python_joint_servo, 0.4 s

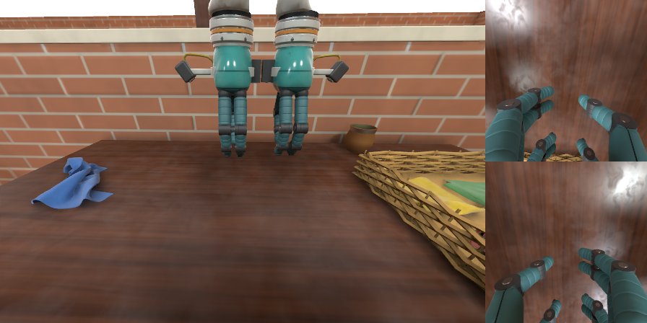R joints 115 42 -108 89 -67 64 60, 489 -76 146, 1 0 -100, -100 -2 -1, 37, tips 0 -28 146, 12 26 147, -12 26 147. L joints 96 33 -76 84 91 -87 -109, 482 15 146, 1 0 -100, 100 2 1, 37, tips 0 28 146, 12 -26 147, -12 -26 147. Torso joints 479. Base. Head 0 29. Camera 199 0 260, 88 0 -48, 0 -100 0
right.servo_j([2.005, 0.727, -1.888, 1.559, -1.169, 1.116, 1.054])
right.gripper.move(0.037)
right.move_thumb(0.000, -0.028, 0.146)
right.move_index(0.012, 0.026, 0.147)
right.move_middle(-0.012, 0.026, 0.147)
left.servo_j([1.669, 0.580, -1.327, 1.466, 1.588, -1.515, -1.900])
left.gripper.move(0.037)
left.move_thumb(0.000, 0.028, 0.146)
left.move_index(0.012, -0.026, 0.147)
left.move_middle(-0.012, -0.026, 0.147)
torso.move(0.479)
base.move(0.000, 0.000, 0.000)
head.move(-0.001, 0.500)

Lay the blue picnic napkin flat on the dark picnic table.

left.move_index(0.012, -0.027, 0.147)
left.move_middle(-0.012, -0.027, 0.147)
base.move(0.005, 0.070, 0.011)
